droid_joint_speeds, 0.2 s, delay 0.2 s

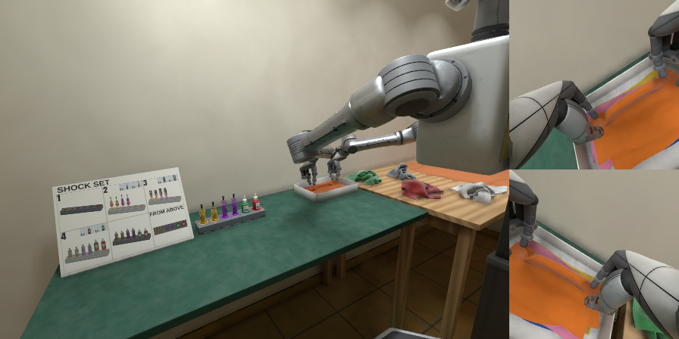R joints 51 40 -63 82 46 -61 57, 732 -201 67, -20 9 -98, 98 0 -20, 8, tips 16 33 134, 17 68 135, 7 47 80, -11 43 71. L joints 62 17 -72 69 41 -66 73, 730 -29 69, -19 -9 -98, -98 -1 20, 8, tips 16 -33 135, 16 -68 136, 7 -47 80, -11 -43 71. Torso joints 793. Base. Camera -242 777 482, 88 -41 -25, -44 -90 -6

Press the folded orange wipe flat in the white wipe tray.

[-0.12, 0.06, 0.02, 0.21, -0.15, -0.02, 0.14, 0.92, 0.000, 0.000, 0.000, 0.000, 0.000, 0.000, 0.000, 0.000, 0.000, 0.000, 0.000, 0.000, -0.10, 0.09, 0.00, 0.27, -0.13, -0.10, 0.14, 0.92, 0.000, 0.000, 0.000, 0.000, 0.000, 0.000, 0.000, 0.000, 0.000, 0.000, 0.000, 0.000, 0.000, 0.000, 0.000, 0.00]
